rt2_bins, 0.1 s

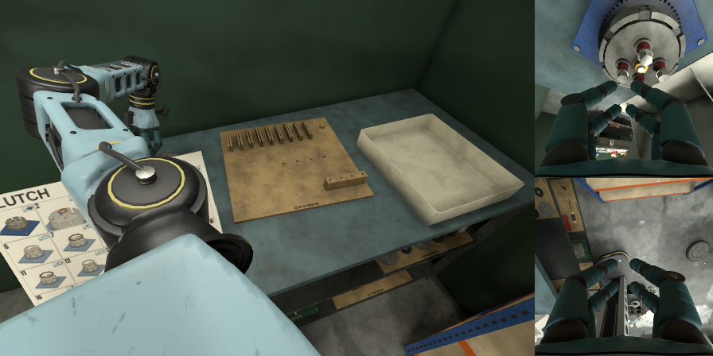R 434 -258 274, 0 0 -100, -30 -96 0, 15, tips 19 -16 131, 19 15 131, -19 16 131, -19 -16 131. L 65 717 137, -37 -19 -91, 47 -88 0, 17, tips 19 16 130, 19 -17 131, -19 -11 128, -19 10 128. Base. Head 58 49. Camera 93 69 636, 34 56 -75, 85 -52 0

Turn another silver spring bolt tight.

0 128 128 128 128 128 128 221 128 128 128 128 128 128 128 128 128 128 128 128 127 121 127 128 128 150 209 128 128 128 128 128 128 128 127 128 128 129 128 128 128 128 128 128
